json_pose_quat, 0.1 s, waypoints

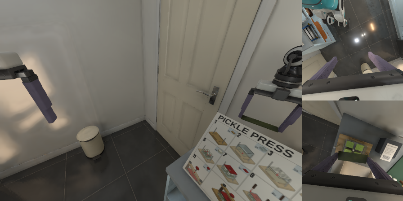R 521 -451 217, 0 0 -100, -67 -74 0, 118. L 360 355 333, 0 0 -100, -29 96 0, 128. Base. Camera 160 3 521, 86 3 -51, 3 -100 0
{"right": {"position": [0.521, -0.451, 0.217], "rotation": [0.002, -0.933, 0.360, 0.002], "gripper": 0.118}, "left": {"position": [0.360, 0.355, 0.333], "rotation": [0.001, -0.147, 0.989, 0.000], "gripper": 0.128}, "base": [0.000, 0.000, 0.000]}

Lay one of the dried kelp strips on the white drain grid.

{"right": {"position": [0.527, -0.473, 0.136], "rotation": [-0.001, -0.906, 0.422, -0.001], "gripper": 0.115}, "left": {"position": [0.360, 0.354, 0.332], "rotation": [-0.001, -0.142, 0.990, 0.001]}}
